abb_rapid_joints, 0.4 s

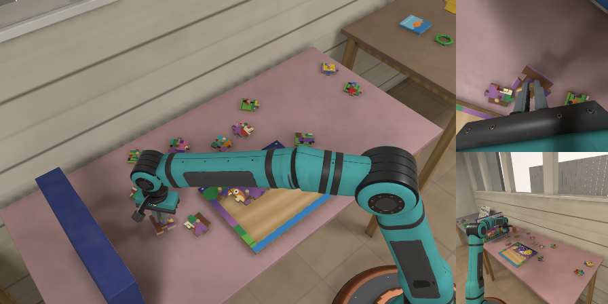R joints -46 23 85 0 72 88, 626 580 57, 0 0 -100, 67 74 0, 10. Camera -29 746 1099, 56 -33 -76, -51 -86 0
MoveAbsJ [-45.8,22.6,85.4,0.0,71.7,88.1], vmax, fine, tool0;
g_MoveTo 10.1;

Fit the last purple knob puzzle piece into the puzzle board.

MoveAbsJ [-40.8,14.0,95.7,0.1,70.0,77.2], vmax, fine, tool0;
g_MoveTo 0.5;
